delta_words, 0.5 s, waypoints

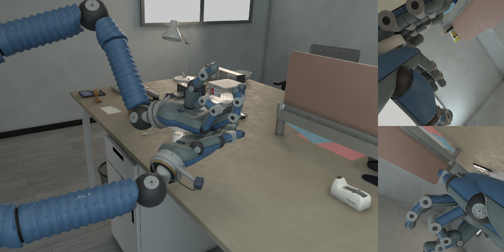R 77 273 898, 27 -86 43, 44 51 74, 45, tips 92 165 119, 46 229 154, 8 245 162, -31 230 156. L 100 222 885, 45 -83 -32, -73 -55 41, 64, tips 27 -30 198, 41 -120 200, 11 -120 199, -18 -64 107. Camera 625, 1 37 93, 100 -2 0

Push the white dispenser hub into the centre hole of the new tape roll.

R up 18 near 2 ccw 1 tipleft 3 close 1t500500500i500500500m500500501r500499502 L right 2 down 25 away 11 cw 1 tipright 4 close 1t500500500i500500500m500500500r500500500
